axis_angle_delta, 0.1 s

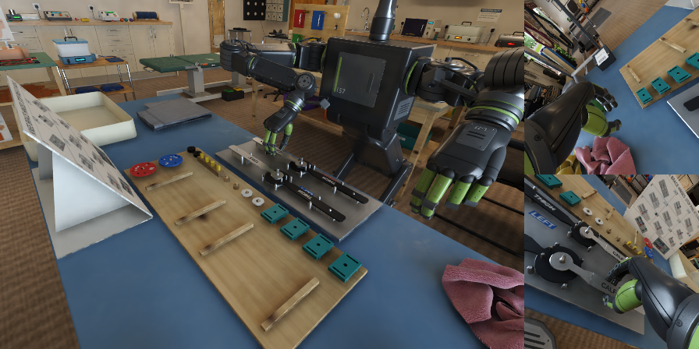R 354 -80 39, 4 -3 -100, 100 -3 4, 22, tips 14 28 124, 24 64 125, 6 65 125, -10 43 56, -22 42 51. L 479 392 181, 0 1 -100, -100 -1 0, 24, tips 15 -27 125, 24 -67 125, 6 -67 125, -10 -40 66, -21 -39 60. Base. Camera 906 457 440, -57 -62 -55, -76 65 4

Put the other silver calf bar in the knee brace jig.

right position: 0.0 0.0 0.0; rotation: -0.23 0.94 0.24 0.1; gripper: 0.8; thumb: 0.0 0.1 0.0; index: 0.0 -0.1 0.0; middle: 0.0 -0.1 0.0; ring: 0.0 0.0 0.0; little: 0.0 0.0 0.0
left position: 0.0 0.0 0.0; rotation: -0.06 1.00 -0.02 0.1; gripper: 2.4; thumb: 0.0 0.1 0.0; index: 0.0 0.0 -0.1; middle: 0.0 0.0 0.0; ring: 0.0 0.1 0.0; little: 0.1 0.0 0.0
